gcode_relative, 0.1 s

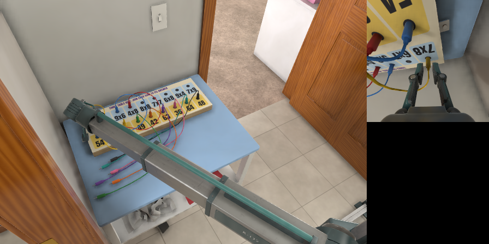R 926 -457 83, 23 -49 -84, 90 43 0, 22. Base. Camera 378 222 1030, 11 -62 -78, -98 -20 2

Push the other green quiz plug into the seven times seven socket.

G91 G1 X-2.7 Y4.5 Z10.0 A3.1 B1.4 C-1.9 S21.7
